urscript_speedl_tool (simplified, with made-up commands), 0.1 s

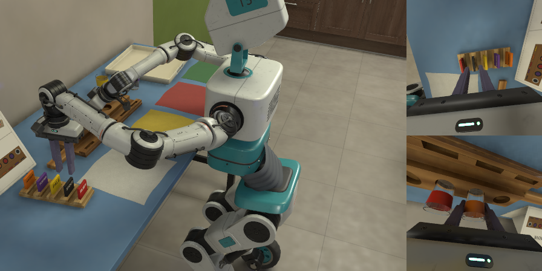R -437 900 1448, -70 71 13, -19 0 -98, 54. L -381 848 1079, 0 100 1, -98 0 21, 28. Base. Camera 961, 2 55 83, 100 -4 0

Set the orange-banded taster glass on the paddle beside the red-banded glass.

right: speedl(in_tool([0.027, -0.004, 0.016, 0.00, 0.00, 0.00]), a=5)
right: rq_move(167)
left: speedl(in_tool([0.000, 0.000, 0.000, 0.00, 0.00, 0.00]), a=5)
left: rq_move(199)
set_base([0.000, 0.000, 0.00])
